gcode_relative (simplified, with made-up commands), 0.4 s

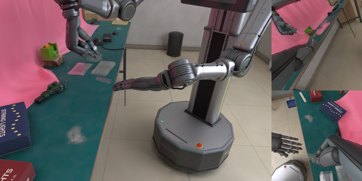R 718 -165 926, -66 24 -71, 75 11 -65, 0, tips 18 48 149, 19 63 150, 8 53 76, -12 51 68, -26 49 62. L 659 55 762, 14 -18 -97, -16 97 -20, 35, tips 66 -123 88, 32 -170 115, 5 -182 121, -21 -172 116, -47 -146 101. Camera 1132 518 1232, -59 -61 -52, -73 68 3

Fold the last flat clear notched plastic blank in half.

T1 G91 G1 X6.0 Y1.8 Z-6.1
